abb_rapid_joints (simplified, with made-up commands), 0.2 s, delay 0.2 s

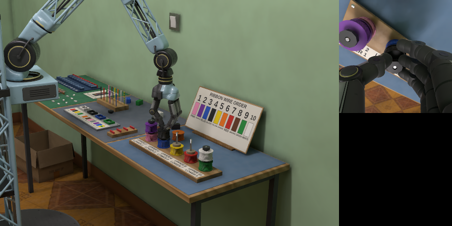R joints 23 38 -14 112 16 31 2, 567 -341 121, 0 0 -100, 64 -77 0, 10, tips 0 -18 175, 30 10 176, 0 16 177, -30 17 178. Torso joints 524. Base. Camera -384 -2140 821, 45 84 -31, 88 -47 1
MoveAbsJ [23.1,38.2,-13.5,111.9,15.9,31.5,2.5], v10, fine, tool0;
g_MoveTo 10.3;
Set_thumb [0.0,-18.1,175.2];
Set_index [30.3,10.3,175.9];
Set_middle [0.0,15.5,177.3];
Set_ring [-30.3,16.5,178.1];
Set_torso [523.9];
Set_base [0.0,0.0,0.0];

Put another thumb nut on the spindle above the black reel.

MoveAbsJ [14.4,41.1,-25.9,110.4,29.7,35.1,40.1], v300, fine, tool0;
g_MoveTo 0.0;
Set_thumb [0.0,-9.3,171.7];
Set_index [30.3,11.3,175.9];
Set_middle [0.0,10.5,175.6];
Set_ring [-30.3,9.0,175.8];
